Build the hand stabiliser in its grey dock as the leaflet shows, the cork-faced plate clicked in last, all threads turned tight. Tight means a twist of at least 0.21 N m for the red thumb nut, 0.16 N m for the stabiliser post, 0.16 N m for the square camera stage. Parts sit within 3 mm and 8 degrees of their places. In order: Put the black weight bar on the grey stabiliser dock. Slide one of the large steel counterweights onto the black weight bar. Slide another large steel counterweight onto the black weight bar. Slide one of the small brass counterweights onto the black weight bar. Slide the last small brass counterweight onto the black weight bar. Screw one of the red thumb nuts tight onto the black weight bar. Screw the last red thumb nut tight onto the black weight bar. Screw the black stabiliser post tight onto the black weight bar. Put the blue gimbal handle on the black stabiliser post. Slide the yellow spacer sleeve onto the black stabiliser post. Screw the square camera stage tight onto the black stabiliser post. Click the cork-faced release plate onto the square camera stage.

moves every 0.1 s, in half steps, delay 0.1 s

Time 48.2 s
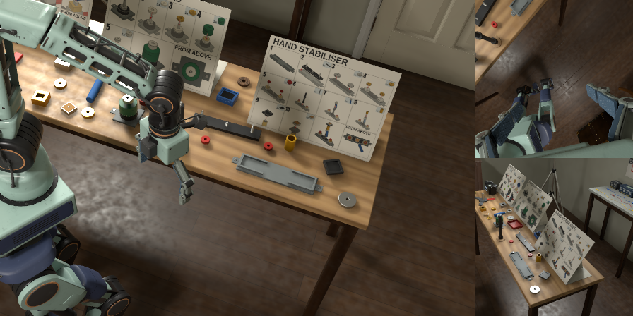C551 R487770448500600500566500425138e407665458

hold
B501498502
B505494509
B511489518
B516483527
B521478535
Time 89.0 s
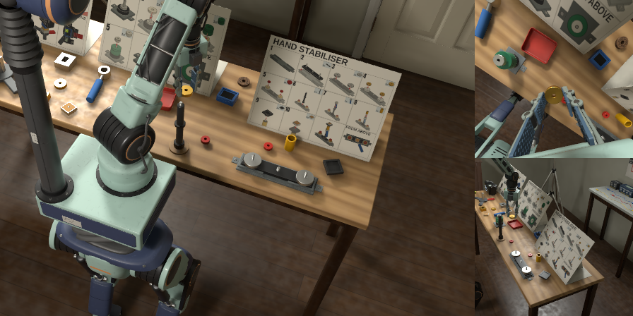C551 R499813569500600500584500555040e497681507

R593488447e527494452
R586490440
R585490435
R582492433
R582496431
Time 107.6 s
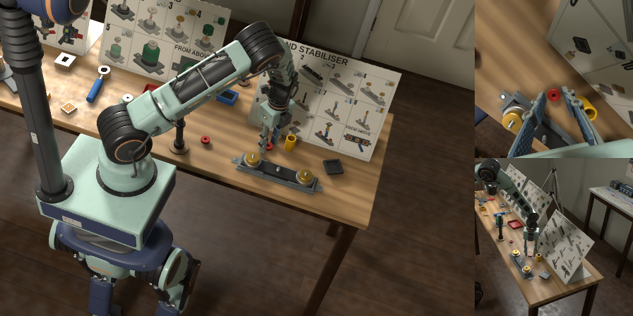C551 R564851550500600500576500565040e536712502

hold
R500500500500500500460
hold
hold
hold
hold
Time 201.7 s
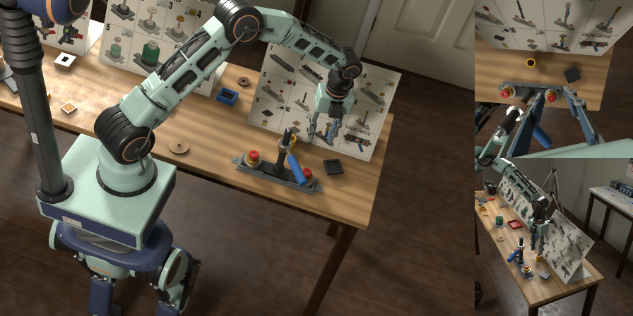C551 R597815532499600499600501497047e523702511

R444534578501532498500
R438536571499528498500
R448550556500524500500
R465560538500518500500
R482554518502512499500
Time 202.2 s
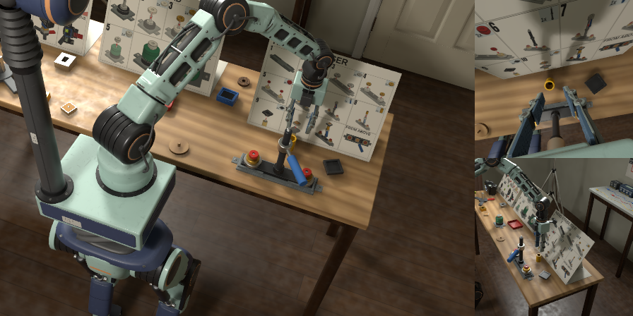C551 R583827550500600499596500471047e515706524

R492538509502506499500
R498518501
hold
hold
hold
hold
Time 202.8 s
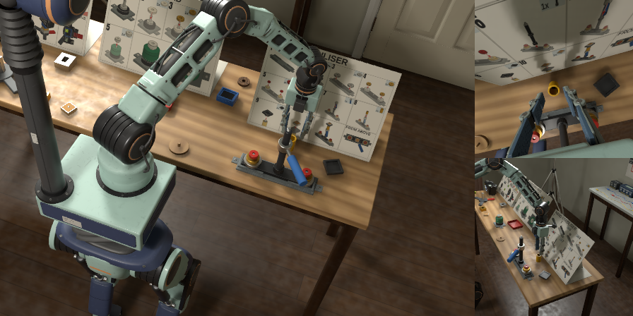C551 R582834552500600500594500467047e516710527

R500514500
R500530500
R500544500
R500546500500500500495
R500538500
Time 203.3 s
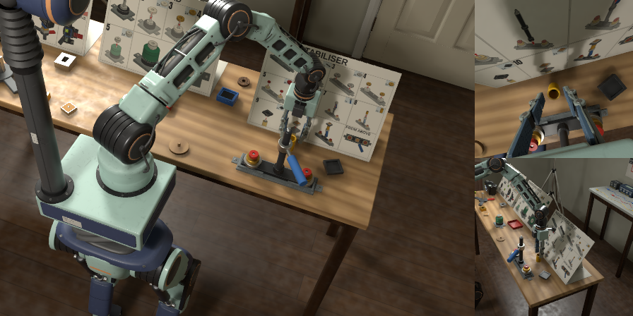C551 R582841552500600500594500467047e518714527

R500524500
R499512498
hold
R500500500
R500498500500500500460
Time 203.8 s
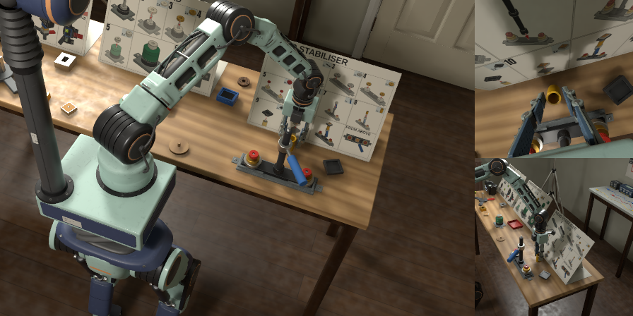C551 R582845552500600500594500467042e520717528

R500500500500500500460
R500500500500500500463
hold
hold
hold
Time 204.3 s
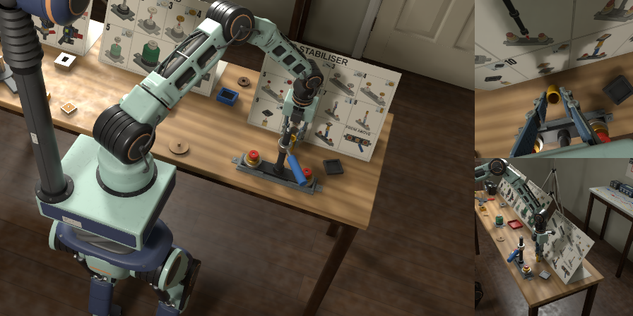C551 R582845552500600500594500467031e520717528

R500480500
R500458500
R501430496
R500412487e475450487
R503406474
